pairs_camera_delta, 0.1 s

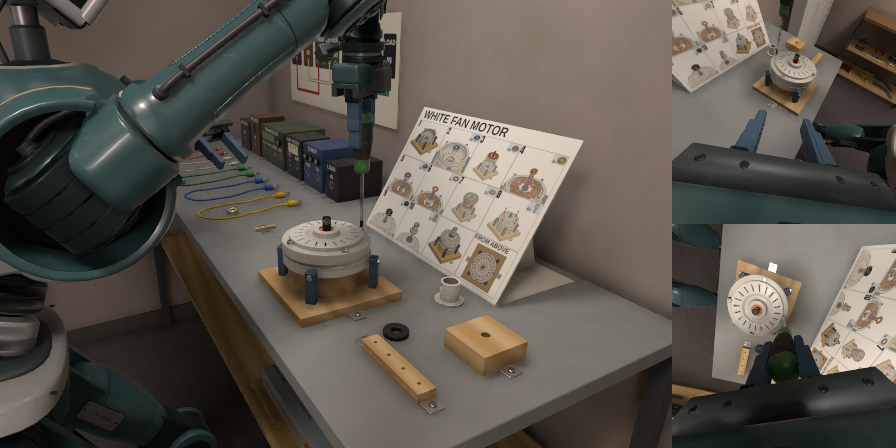R 41 -141 840, 0 93 37, 51 -32 80, 29. L -207 -128 999, 65 70 -29, -62 28 -73, 48. Base. Camera 436, 0 -93 -36

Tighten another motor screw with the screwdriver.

R: position x=+0 y=+3 z=+1 rotation rx=-0.5 ry=+16.3 rz=+6.3 grip=-27 | L: position x=+0 y=+0 z=+0 | base forward=+0 left=+0 turn_left=+0.0
